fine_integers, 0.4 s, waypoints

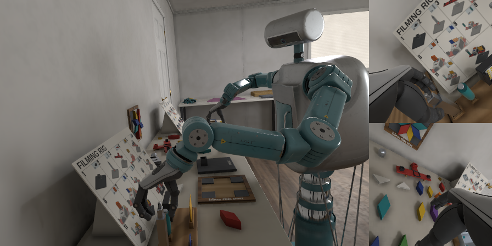R 407 -378 153, 0 0 -100, 82 -57 0, 96, tips 15 -12 123, 21 106 124, 4 106 125. L 597 520 131, 0 1 -100, -100 -3 0, 40, tips 15 -20 124, 24 -74 125, 7 -75 125. Base. Camera 473 1047 454, 9 -98 -19, -99 -7 -8
40659,-37754,15287,-27819,-14504,-5,9600,1504,-1202,12307,2121,10564,12425,405,10633,12532,59721,52028,13109,-22576,21804,73,3972,1519,-1972,12444,2359,-7429,12524,661,-7458,12495,0,0,0

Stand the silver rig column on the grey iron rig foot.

40669,-37756,15293,-27821,-14505,-6,9600,1500,-1198,12309,2123,10560,12426,403,10630,12534,59795,52084,10868,-22568,21796,64,4006,1529,-1938,12448,2356,-7435,12522,658,-7463,12491,-19,-23,-3
